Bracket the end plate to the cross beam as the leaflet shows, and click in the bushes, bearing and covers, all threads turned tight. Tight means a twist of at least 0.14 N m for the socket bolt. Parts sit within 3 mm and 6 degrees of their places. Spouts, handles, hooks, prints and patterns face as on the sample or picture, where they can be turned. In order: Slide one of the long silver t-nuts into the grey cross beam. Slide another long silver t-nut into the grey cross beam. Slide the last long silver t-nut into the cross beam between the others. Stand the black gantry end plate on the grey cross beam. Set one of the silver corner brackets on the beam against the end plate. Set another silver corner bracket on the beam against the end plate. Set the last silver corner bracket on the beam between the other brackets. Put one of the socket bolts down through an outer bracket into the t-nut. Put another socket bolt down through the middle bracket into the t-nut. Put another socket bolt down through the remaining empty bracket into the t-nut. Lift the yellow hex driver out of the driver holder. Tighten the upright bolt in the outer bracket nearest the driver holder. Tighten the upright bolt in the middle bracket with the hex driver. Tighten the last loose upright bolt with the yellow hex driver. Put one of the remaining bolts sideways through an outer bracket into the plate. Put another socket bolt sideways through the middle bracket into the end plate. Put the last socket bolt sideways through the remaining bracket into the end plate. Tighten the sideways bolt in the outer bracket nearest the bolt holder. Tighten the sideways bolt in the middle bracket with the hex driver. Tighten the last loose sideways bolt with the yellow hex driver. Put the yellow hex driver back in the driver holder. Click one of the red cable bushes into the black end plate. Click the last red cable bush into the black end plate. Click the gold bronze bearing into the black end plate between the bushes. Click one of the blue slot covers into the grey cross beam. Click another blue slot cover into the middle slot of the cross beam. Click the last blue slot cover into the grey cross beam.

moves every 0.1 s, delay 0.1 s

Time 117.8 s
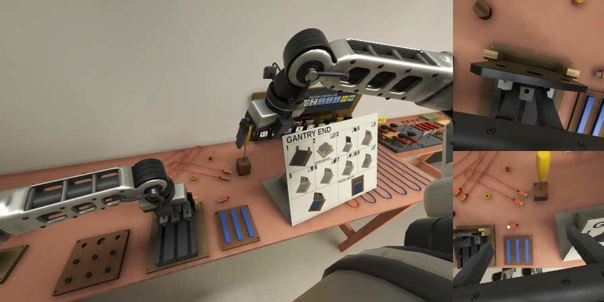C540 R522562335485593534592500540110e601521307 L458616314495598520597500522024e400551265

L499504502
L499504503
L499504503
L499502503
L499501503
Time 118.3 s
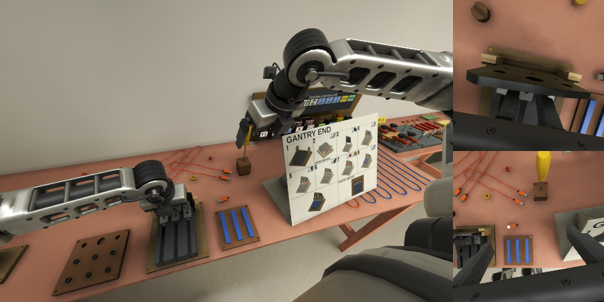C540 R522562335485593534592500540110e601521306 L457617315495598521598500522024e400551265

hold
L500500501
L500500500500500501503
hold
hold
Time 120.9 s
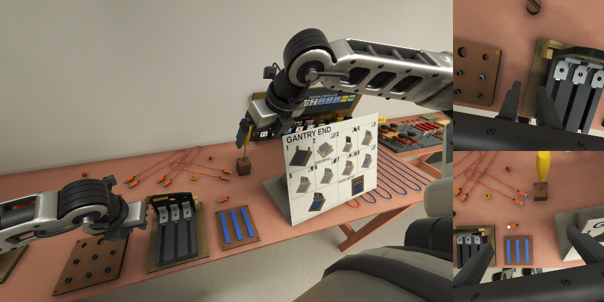C540 R522562335485593534592500540110e601521306 L434614297495598521598500522024e383547244

L445511465
L446512465
L447513467
L450513469
L459515475
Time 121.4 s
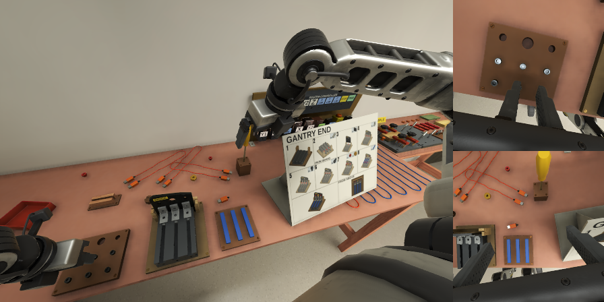C540 R522562335485593534592500540110e601521307 L405620279496598521598500522024e374543211

L470515483
L483513492
L492510498
hold
L500502500
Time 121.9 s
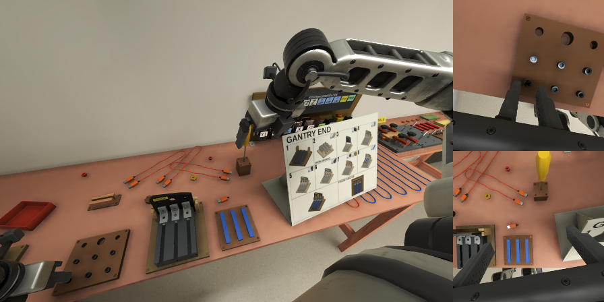C540 R522562335485593534592500540110e601521306 L393627273495598521598500522024e374541200

hold
L500500500
hold
L500501500
L500503500
L500507500499499499500
L500510501
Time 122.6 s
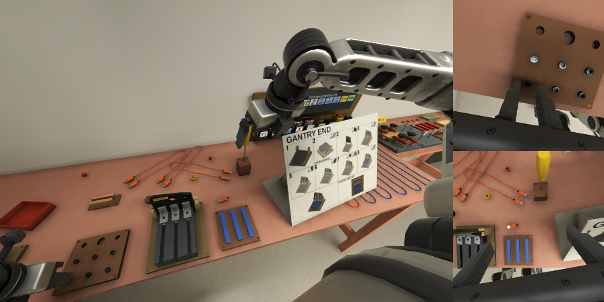C540 R522562335485593534592500540110e601521307 L393628273495598521598500522024e374542201

L501511501
L500511501
L500508501
L500504501
hold
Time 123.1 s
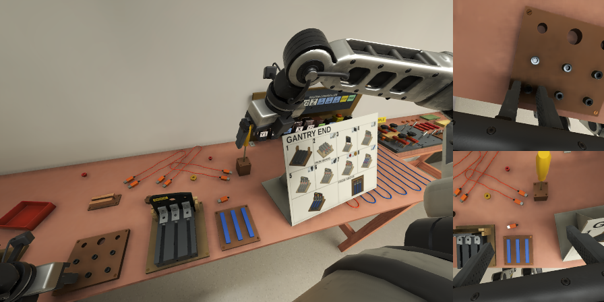C540 R522562335485593534592500540110e601521307 L393633274496598520597499523024e374544203

hold
L500500500500500500484
hold
hold
hold
hold
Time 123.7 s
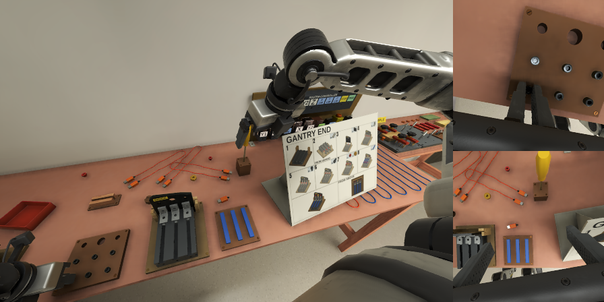C540 R522562335485593534592500540110e601521307 L393633274496598520597499523010e374544204

hold
L500499500
L500498500
L500494500
L501491501
L504486503
L510482505
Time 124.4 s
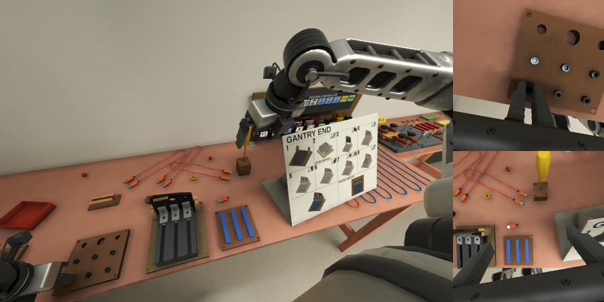C540 R522562335485593534592500540110e601521307 L393631274496598520597500523010e374543203

L522480511
L534480517
L544482523e500505537
L551483527e503506549
L554484528e507506555
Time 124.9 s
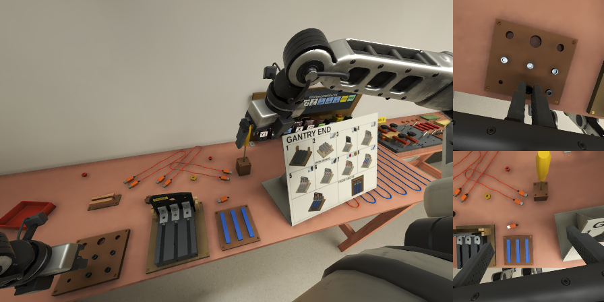C540 R522562335485593534592500540110e601521307 L407621281496598520597499523010e374544212

L555484528
L555484527
L555483527
L555485526
L555487526
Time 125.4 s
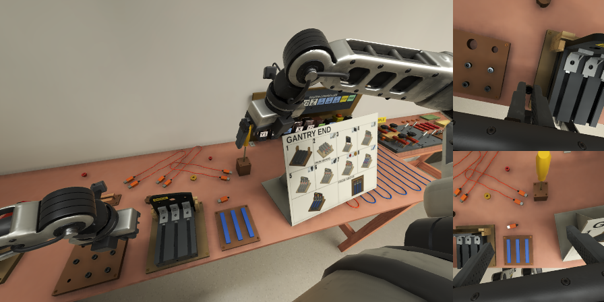C540 R522562335485593534592500540110e601521307 L437612295496598520597500523010e382547242

L553492527
L549498528
L539507527
L528514524
L515518518
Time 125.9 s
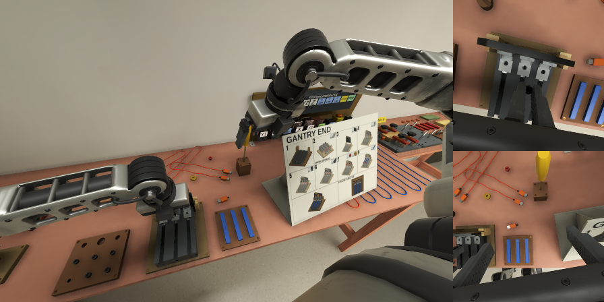C540 R522562335485593534592500540110e601521306 L463609309496598519597500523010e401550266

L505519512
L500515507
L499509504
L499504502
hold
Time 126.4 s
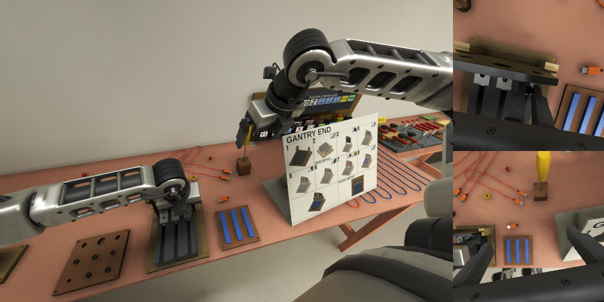C540 R522562335485593534592500540110e601521307 L467617316496598520597500523010e407553269

hold
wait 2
L500502499
L500504499500500501500
L500505500
L501505501
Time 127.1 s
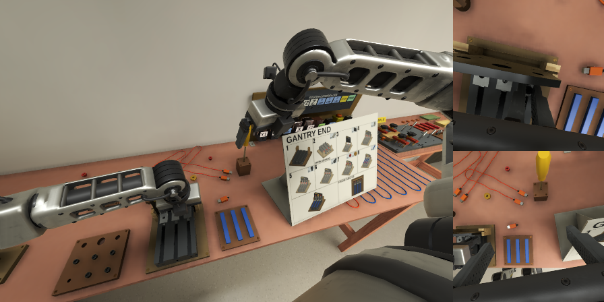C540 R522562335485593534592500540110e601521307 L467619315495598520597500523010e408554269

L500506500501500500500
L500505500
L500504500
L500503500
hold
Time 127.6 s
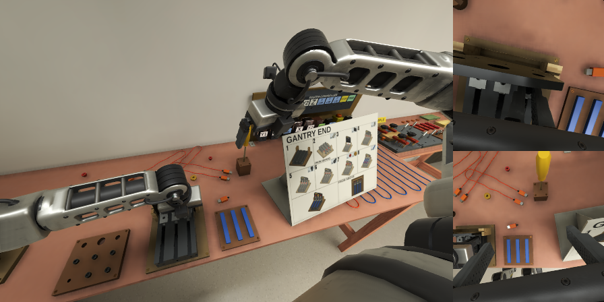C540 R522562335485593534592500540110e601521307 L467621316495598521597500523010e408555269

hold
L500500500500500500507
hold
hold
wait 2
L500498499
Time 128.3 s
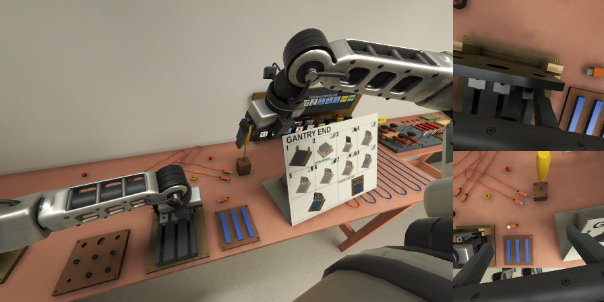C540 R522562335485593534592500540110e601521307 L467621316495598521597500523017e408555269

L500493498
L498487496
L494482492
L486478487
L477479480500500500507
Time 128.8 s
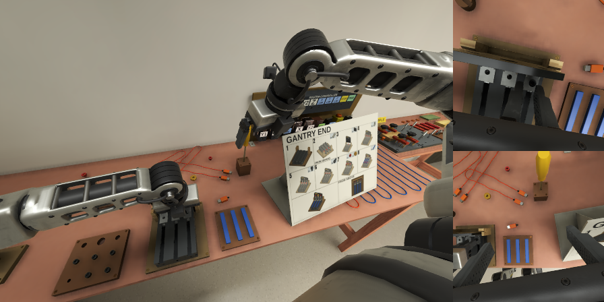C540 R522562335485593534592500540110e601521306 L465615313495598521597500522017e406553268

L466486474
L457495470
L452502468
L451506468
L451509468
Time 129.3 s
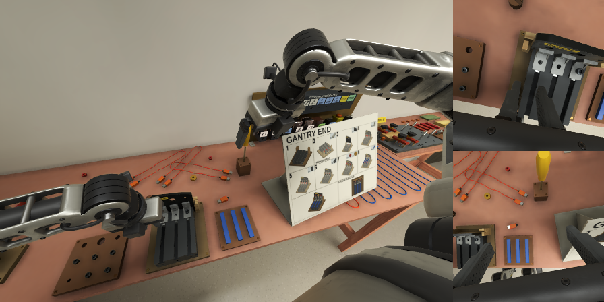C540 R522562335485593534592500540110e601521306 L444611298495598521597500523024e388548252

L451512469
L451514469
L452516470
L453518472
L458520475
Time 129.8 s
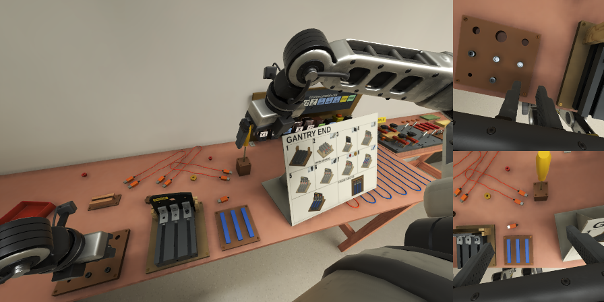C540 R522562335485593534592500540110e601521307 L418618282495598521597500522024e375545222

L467520482
L478518488
L489513495
L496509499
hold
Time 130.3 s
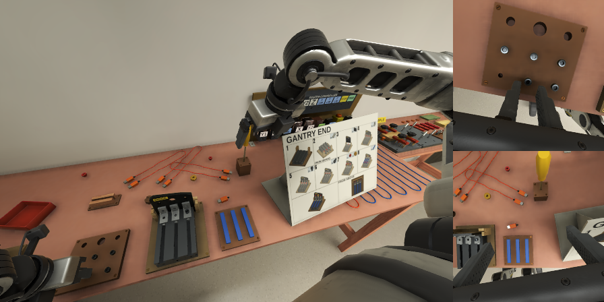C540 R522562335485593534592500540110e601521307 L405627275495598521597500522024e374544207

hold
hold
Re499505500 L500503501e500505500
L500506502499500500500e500507503
L500509502
